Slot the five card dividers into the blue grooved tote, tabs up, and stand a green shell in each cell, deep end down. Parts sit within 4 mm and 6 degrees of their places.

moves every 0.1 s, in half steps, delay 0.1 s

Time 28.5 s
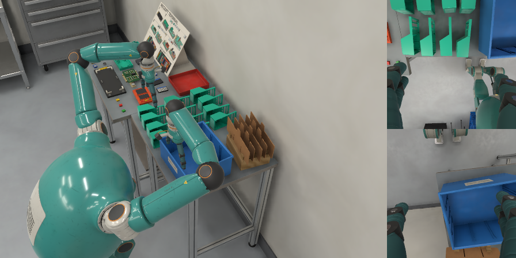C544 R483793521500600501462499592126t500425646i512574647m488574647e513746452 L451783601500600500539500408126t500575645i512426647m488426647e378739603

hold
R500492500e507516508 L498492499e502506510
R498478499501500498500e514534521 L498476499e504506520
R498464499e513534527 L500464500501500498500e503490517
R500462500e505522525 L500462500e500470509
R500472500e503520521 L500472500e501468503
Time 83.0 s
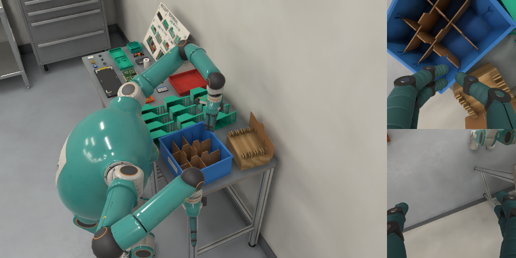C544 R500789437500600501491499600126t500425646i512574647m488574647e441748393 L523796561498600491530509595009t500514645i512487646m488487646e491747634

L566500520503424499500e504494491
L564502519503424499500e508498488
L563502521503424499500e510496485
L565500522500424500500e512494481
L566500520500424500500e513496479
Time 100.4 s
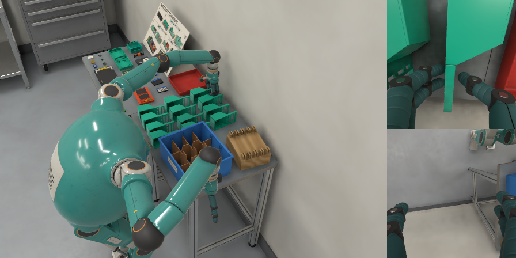C544 R513789459500600501466499594126t500425646i512574647m488574647e468748401 L527845680500600500455500589019t500519645i512483646m488482646e461774648

hold
hold
hold
L499498502
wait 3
Lt500496500i500504500m500505500
hold
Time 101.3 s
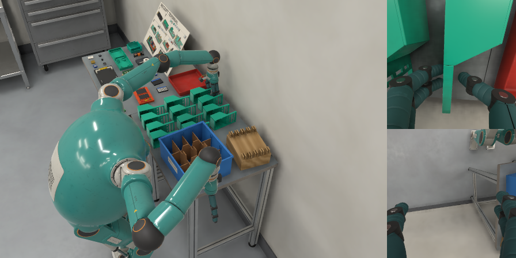C544 R513789459500600501466499594126t500425646i512574647m488574647e468748401 L527845680500600500455500589019t500519645i512483646m488482646e461774648

Lt500496500i500504500
Lt500496500i500504500m500505500
Lt500496500i500504500m500505500
Lt500496500i500504500m500505500
Lt500496500i500505500m500505500
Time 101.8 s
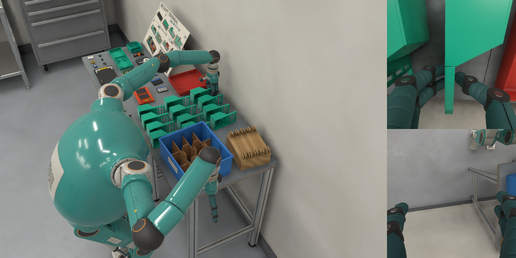C544 R513789459500600501466499594126t500425646i512574647m488574647e468748401 L527845680500600500455500589006t500512645i512488646m488489647e461774648

Lt500496500i500504500m500505500
Lt500501500i500505500m500501500
Lt500499500i500501500m500501499
Lm500501499
hold
L500496500
L500488500
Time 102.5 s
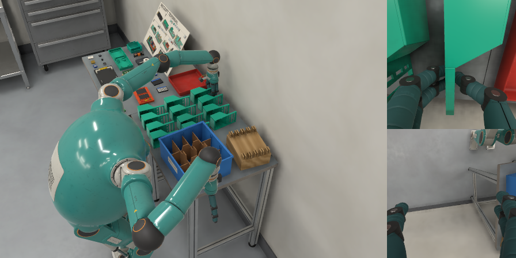C544 R513789459500600501466499594126t500425646i512574647m488574647e468748401 L527845680500600500455500589000t500510646i512493647m488493646e461774648

L500470500
L500452500
L500438500m500501500
L499432497500502500500e494458499
L495430497504502502500m500501500
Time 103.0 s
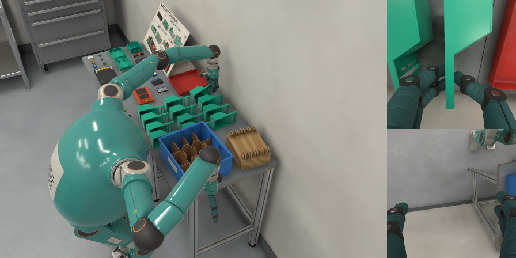C544 R513789459500600501466499594126t500425646i512574647m488574647e468748401 L527836680500600500455500589000t500510646i512492647m488493646e460769648

L487428494507500504500
L485430490511500505500
L481434488513502506500
L483448489510502507500
L490464493506500505500t500498499
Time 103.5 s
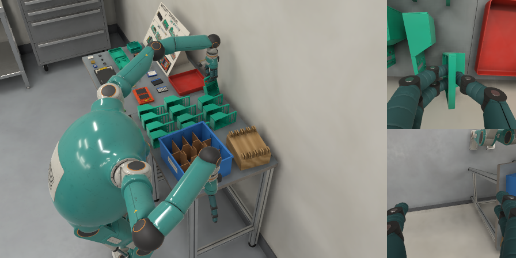C544 R513789459500600501466499594126t500425646i512574647m488574647e468748401 L524817678497600508456492589000t500510646i512492647m488493646e454757650

L496482498
L500492500502500501500
L500498500
hold
hold
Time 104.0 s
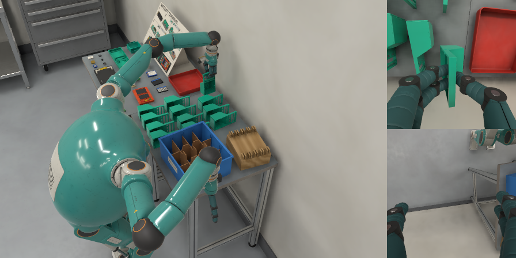C544 R513789459500600501466499594126t500425646i512574647m488574647e468748401 L522811677495599511456488589000t500510646i512492647m488493647e453754649

L500488500t500496499i500503499m500504499
L500470500t500493497i500505498m500506498e502482492
L499442493500502500500i500506498
L495420479498508499500t500493497
L488416458499516497500i500506498m500505498
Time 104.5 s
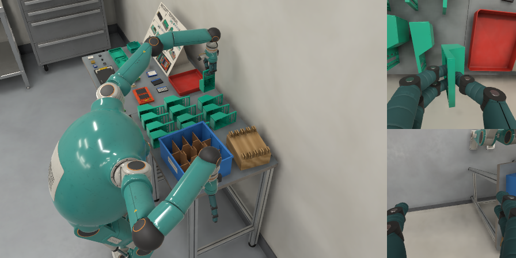C544 R513789459500600501466499594126t500425646i512574647m488574647e468748401 L522805677495599511456488589000t500508645i512493646m488495646e453750648

L480420434499524497500t500493497
L470446409499532497500m500506497e442460513
L464474388497538496500e438468516
L462492380497542496500t500492496
L462496380497542496500t500492497
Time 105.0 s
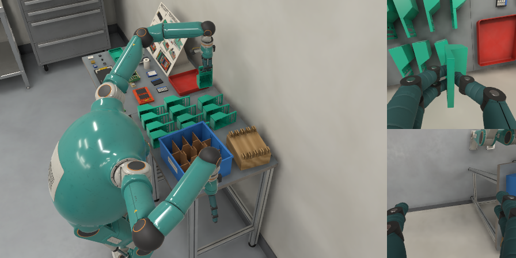C544 R513789459500600501466499594126t500425646i512574647m488574647e468748401 L516788657500599511479489597000t500508645i512494646m488495646e441740651

L462498380496542496500
L464500379496542496500
L464500379495542497500e490488497
L464500379495544497500e497484492
L464500379493544496500e505484489
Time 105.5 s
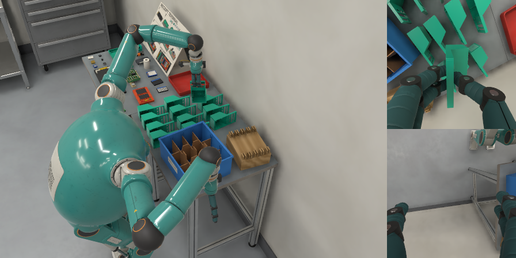C544 R513789459500600501466499594126t500425646i512574647m488574647e468748401 L506788624508599508518491598000t500508645i512494646m488495646e433737652

L464500379494542499500e516484486
L464498379494542499500e526482479
L464500379494542499500e532482476
L464498379492544498500e536478469
L464498379492544498500
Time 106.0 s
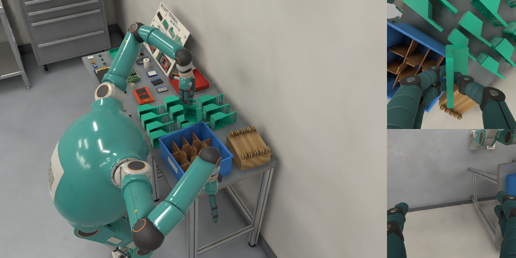C544 R513789459500600501466499594126t500425646i512574647m488574647e468748401 L496788591512599500555494583000t500508645i512494646m488495646e438732648

L465500382494542499500
L465500382493542501500
L470500395493538501500e548482448
L473500411496532500500i500506497e539480450
L482502437496522500500
